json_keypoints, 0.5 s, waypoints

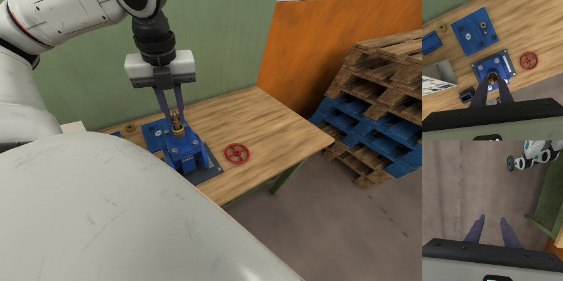R 381 -588 1128, 0 0 -100, 40 92 0, 45. L 309 338 1068, 8 10 -99, 80 -60 0, 26. Base. Head 40 49. Camera 129 50 1329, 50 43 -75, 64 -76 0
{"right": {"points": [380.8, -588.0, 1247.7, 368.3, -618.0, 1127.7, 394.5, -558.1, 1127.8]}, "left": {"points": [299.7, 325.4, 1187.1, 327.3, 324.0, 1068.1, 290.8, 351.8, 1068.1]}, "base": [0.0, 0.0, 0.000], "head": [0.700, 0.850]}

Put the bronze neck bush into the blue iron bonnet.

{"right": {"points": [381.1, -587.8, 1247.7, 368.5, -617.8, 1127.7, 394.8, -557.9, 1127.7]}, "left": {"points": [299.6, 325.3, 1158.2, 332.1, 320.4, 1039.2, 286.0, 355.4, 1039.3]}}
